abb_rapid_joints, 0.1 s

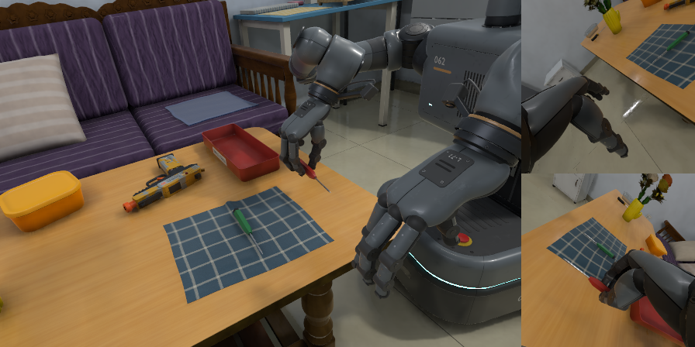R joints 74 38 -49 103 -127 93 -121, 521 49 519, -1 0 -100, 98 17 -1, 12, tips 16 30 124, 25 59 125, 6 58 125, -13 41 58. L joints 24 129 -22 129 98 -41 43, 510 376 567, 0 1 -100, -100 -6 0, 96, tips 17 13 122, 29 -106 123, 6 -107 125, -18 -107 121. Torso joints 104. Base. Camera 720 625 862, -15 -85 -50, -96 24 -11
T_ROB_R: MoveAbsJ [74.3,37.9,-49.5,102.6,-127.0,92.7,-120.8], vmax, fine, tool0;
T_ROB_R: g_MoveTo 12.0;
T_ROB_R: Set_thumb [16.1,30.4,123.7];
T_ROB_R: Set_index [24.6,59.5,124.8];
T_ROB_R: Set_middle [5.6,58.3,124.9];
T_ROB_R: Set_ring [-13.4,41.1,57.9];
T_ROB_L: MoveAbsJ [23.5,129.3,-22.3,128.7,97.8,-41.4,42.7], vmax, fine, tool0;
T_ROB_L: g_MoveTo 96.0;
T_ROB_L: Set_thumb [17.0,13.2,121.8];
T_ROB_L: Set_index [29.1,-106.0,123.5];
T_ROB_L: Set_middle [5.6,-106.7,124.9];
T_ROB_L: Set_ring [-18.0,-107.0,121.0];
Set_torso [104.3];
Set_base [0.0,0.0,0.0];

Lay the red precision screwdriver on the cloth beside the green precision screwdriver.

T_ROB_R: MoveAbsJ [77.0,32.7,-50.8,89.6,-128.2,86.9,-127.5], vmax, fine, tool0;
T_ROB_R: g_MoveTo 0.0;
T_ROB_R: Set_thumb [17.4,43.7,119.8];
T_ROB_R: Set_index [23.7,52.9,122.8];
T_ROB_R: Set_middle [5.6,51.2,121.9];
T_ROB_R: Set_ring [-13.2,41.1,57.8];
T_ROB_L: MoveAbsJ [23.4,129.2,-22.4,128.8,97.6,-41.2,42.8], vmax, fine, tool0;
T_ROB_L: Set_thumb [16.8,12.6,122.0];
T_ROB_L: Set_index [29.1,-105.9,123.5];
T_ROB_L: Set_middle [5.6,-106.2,125.1];
Set_torso [105.3];
